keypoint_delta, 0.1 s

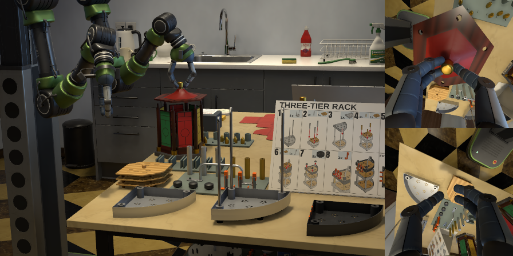R -274 376 1882, 0 100 0, -22 0 98, 19, tips 0 -18 145, 12 18 147, -12 17 146. L -51 364 2325, -6 100 2, 99 6 -15, 13, tips 0 15 144, 12 -16 146, -12 -15 146. Base. Camera 639, -1 22 97, 100 2 0

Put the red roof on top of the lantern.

R500500500501500495500500504t500500500i500500500m500500500 L496506501485498503511500499t500482491i500516493m500514494 B500500500
